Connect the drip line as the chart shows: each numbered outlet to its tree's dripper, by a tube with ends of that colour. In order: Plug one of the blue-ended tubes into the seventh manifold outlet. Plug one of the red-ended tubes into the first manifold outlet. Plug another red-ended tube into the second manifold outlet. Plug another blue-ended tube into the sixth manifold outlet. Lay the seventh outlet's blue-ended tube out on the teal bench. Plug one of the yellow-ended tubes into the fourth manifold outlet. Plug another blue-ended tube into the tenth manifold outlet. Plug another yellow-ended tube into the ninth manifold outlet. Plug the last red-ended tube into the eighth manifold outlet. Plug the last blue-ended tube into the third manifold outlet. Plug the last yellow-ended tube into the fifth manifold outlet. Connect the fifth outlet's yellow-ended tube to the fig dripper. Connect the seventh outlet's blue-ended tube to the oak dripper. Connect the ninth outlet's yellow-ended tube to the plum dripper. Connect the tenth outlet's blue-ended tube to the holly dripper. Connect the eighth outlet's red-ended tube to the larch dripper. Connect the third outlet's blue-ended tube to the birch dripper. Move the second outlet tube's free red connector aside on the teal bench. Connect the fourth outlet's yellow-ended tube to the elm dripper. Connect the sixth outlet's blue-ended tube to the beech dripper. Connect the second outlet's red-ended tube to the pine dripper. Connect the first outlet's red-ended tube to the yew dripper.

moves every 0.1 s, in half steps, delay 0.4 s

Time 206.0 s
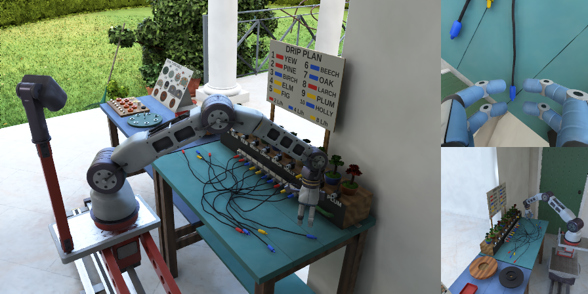C527 R576716517493598481533520592021t518481631i518519631m482519631r482481631e496610527

hold
R500508497
R499520496
R498534494
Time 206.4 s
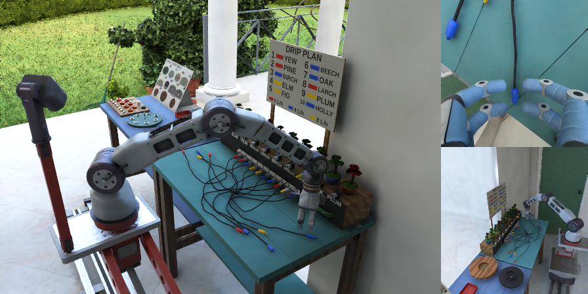C527 R576719516492598481535521591021t518481631i518519631m482519631r482481631e498613527

R498540494
R498536494499502498500
R499526496
R499514498
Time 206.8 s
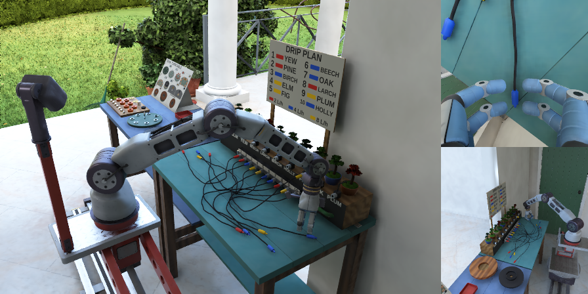C527 R576721515492598481535521591021t518481631i518519631m482519631r482481631e498614526

R499506498
Ri500501501
hold
Rt500501500i500500501m500499501r500502500
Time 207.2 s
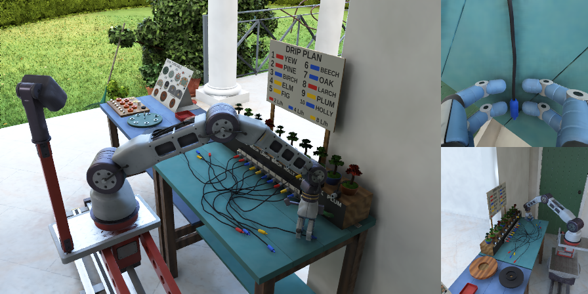C527 R576728514493598480536521591020t518481631i518518630m482518630r482481631e500617526

Rt500505500i500496501m500496501r500505500
Rr500505500
Rt500504500i500496501m500495501r500505500
Rt500503500i500496501m500495501r500505500
Rt500503500i500496501m500495500r500505500
Rt500503500i500496501m500500499r500500499
Rt500504500i500495500m500501500r500500499
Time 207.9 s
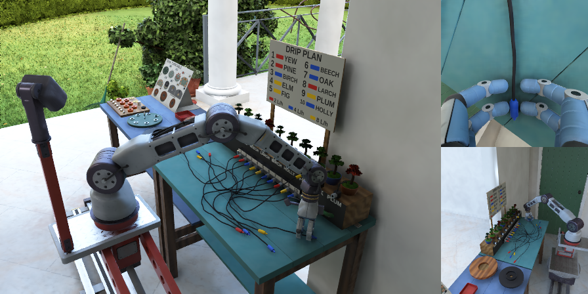C527 R576728514493598481536521591013t518485631i518515630m482515630r482485631e500617526

Rt500504500i500495500
Rt500504500i500495500
Rt500504500i500495500
Rt500505499i500494499
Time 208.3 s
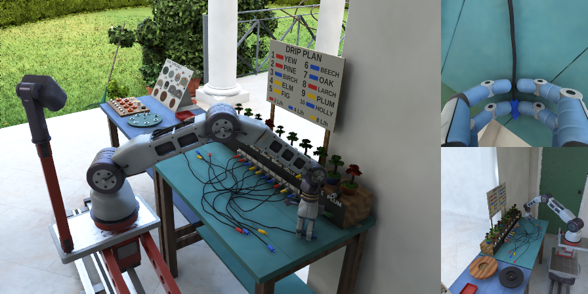C527 R576728514493598481536521591006t518489631i518511631m482512631r482488632e500617526

Rt500503499i500499499
Rt500506495i500490494m500490495r500510495
Rt500512490i500481487m500482489r500518489
Rt500516487i500475481m500477484r500523484
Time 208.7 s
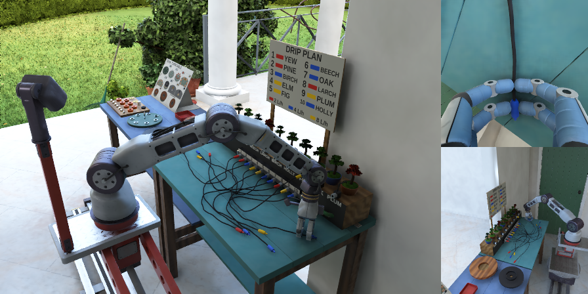C527 R576728514493598481536521591000t518492632i518507631m482513631r482487631e500617526

R500502500i500476482
R500492503m500478484
R501476504
R504448512500498500500i500476482
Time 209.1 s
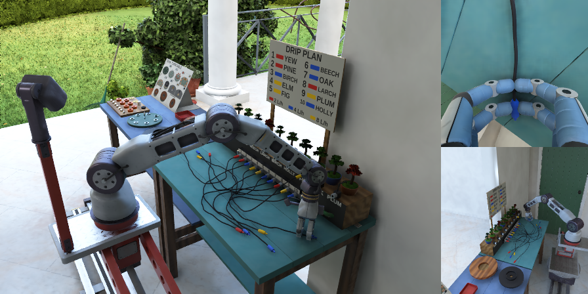C527 R576728514493598481536521591000t518493631i518507631m482511630r482489630e500617526

R504430519502494499500
R502428526504484499500r500523484
R498440531506472501500
R498454534507464500500t501517487m500477484
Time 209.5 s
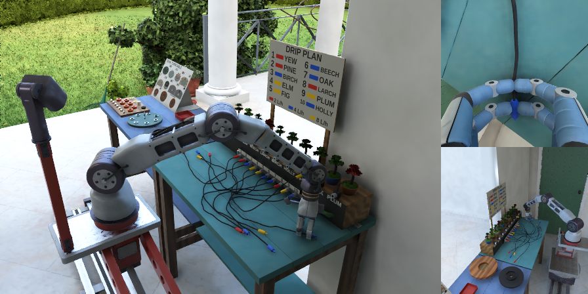C527 R576726515492598481536521591000t518493631i518506631m482511630r482489630e500616526

R498464534509464498500
R495470534509464498500i500476481
R495474534507462500500
R497470532508462501500
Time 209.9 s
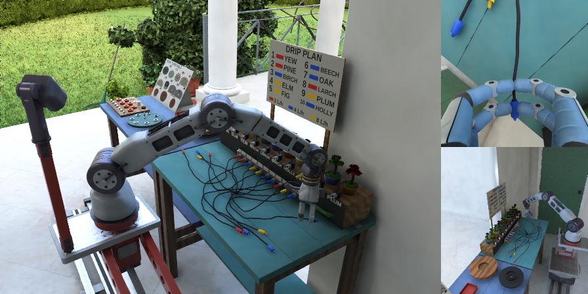C527 R577712520495598482525518595000t518493632i518506631m482511630r482489630e495608528

R497472532508464501500
R495470531508464501500
R497472532510462503500
R497470532510462503500
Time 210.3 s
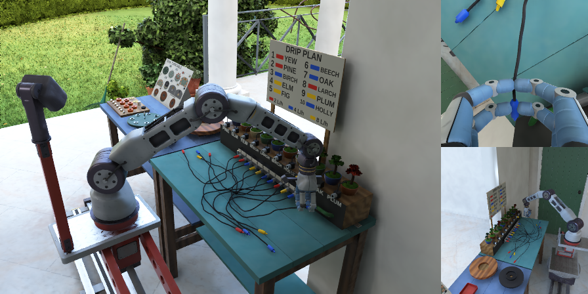C527 R576705527500599488498512599000t519493632i518507631m482511630r482489630e491601530

R499472533508464504500i500475480
R507482532505470504500
R517496533505476504500
R522506526
